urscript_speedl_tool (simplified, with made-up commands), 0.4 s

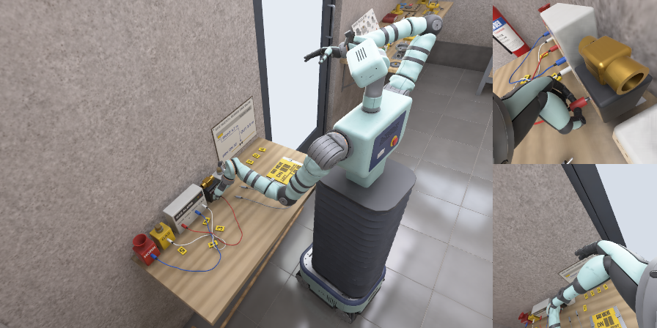R 216 595 1261, -84 23 -49, -46 16 87, 81, tips 13 -10 103, 18 89 104, 3 90 105. L -271 1150 1034, -20 93 31, 56 -16 82, 3, tips 14 -28 90, 15 -50 91, 5 -37 55. Base. Camera 1186, -8 67 73, 99 11 0

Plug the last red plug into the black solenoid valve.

right: speedl(in_tool([0.000, -0.002, 0.000, 0.00, 0.00, 0.00]), a=5)
right: rq_move(0)
right: set_thumb([0.000, 0.000, 0.000])
right: set_index([0.000, 0.000, 0.000])
right: set_middle([0.000, 0.000, 0.000])
left: speedl(in_tool([0.016, 0.007, 0.002, 0.01, 0.20, -0.01]), a=5)
left: rq_move(255)
left: set_thumb([0.004, -0.025, -0.021])
left: set_index([0.007, 0.022, -0.022])
left: set_middle([0.000, -0.001, -0.003])
set_base([0.000, 0.000, 0.000])
